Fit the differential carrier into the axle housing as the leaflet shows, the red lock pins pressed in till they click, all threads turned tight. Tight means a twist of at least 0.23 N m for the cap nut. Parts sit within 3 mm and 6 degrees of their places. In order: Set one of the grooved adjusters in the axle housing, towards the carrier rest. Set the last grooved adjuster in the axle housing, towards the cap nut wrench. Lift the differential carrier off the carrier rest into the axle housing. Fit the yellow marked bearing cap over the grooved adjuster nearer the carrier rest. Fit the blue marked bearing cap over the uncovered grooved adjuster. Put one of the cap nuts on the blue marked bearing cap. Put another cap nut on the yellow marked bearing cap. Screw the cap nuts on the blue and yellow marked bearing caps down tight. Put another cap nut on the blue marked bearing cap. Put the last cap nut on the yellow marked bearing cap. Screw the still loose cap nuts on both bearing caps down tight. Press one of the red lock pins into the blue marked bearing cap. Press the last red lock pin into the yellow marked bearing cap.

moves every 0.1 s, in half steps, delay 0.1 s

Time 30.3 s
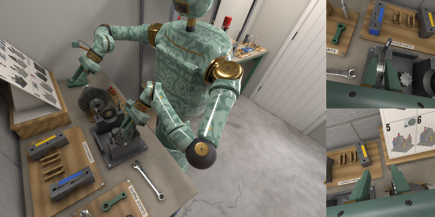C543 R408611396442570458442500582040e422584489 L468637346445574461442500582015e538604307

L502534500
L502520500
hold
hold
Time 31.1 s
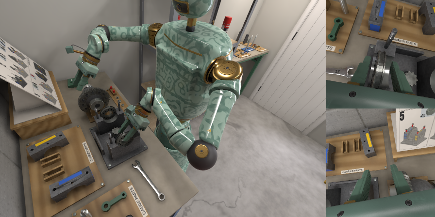C543 R412615388458583463434500575040e421583481 L468641346445574461442500582040e539606308

R555538399550466453500 L478416530502490498500
R550534412545470460500 L458418555503480496500e384418540
R538528432537474471500 L439440577503474496500e363388564
R528520453526482481500 L431464590503472496500
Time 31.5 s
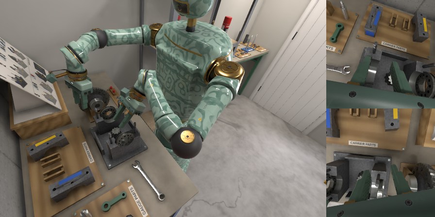C543 R423623367493599491418500557040e424579448 L462625354450576458435499576040e525595311

R515510477514490491500 L428484596503472496500
L430492596503472496500
R500500502500500500500 L435502589505476497500e433482611
R500500502 L444510576504480499500e451504598
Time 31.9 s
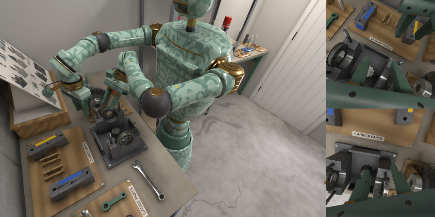C543 R425625363500600500414500552040e429578435 L445622375463578449420501560040e497577338

L458514557504484499500e468514577
L471514541504488501500
L485508523
hold
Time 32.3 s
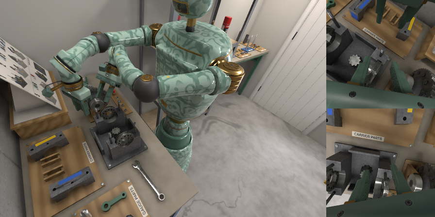C543 R425625363500600500414500552040e429578435 L438624385468579447414500552040e492579351

hold
hold
hold
hold
R502498502
